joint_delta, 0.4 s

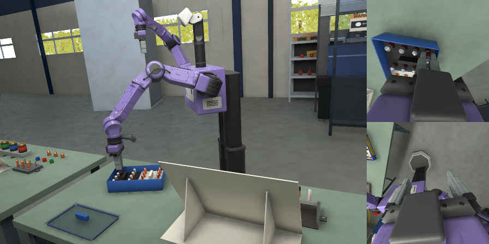R joints 170 41 55 88 34 -159 112, 353 -234 1441, 0 0 -100, 0 -100 0, 94. L joints 115 -11 -22 78 49 -54 -28, 574 303 920, -2 0 -100, -27 -96 1, 13. Torso joints 834. Base. Camera 481 1618 1478, -17 -95 -27, -98 20 -8

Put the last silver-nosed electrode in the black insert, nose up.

L461505502477494524498487
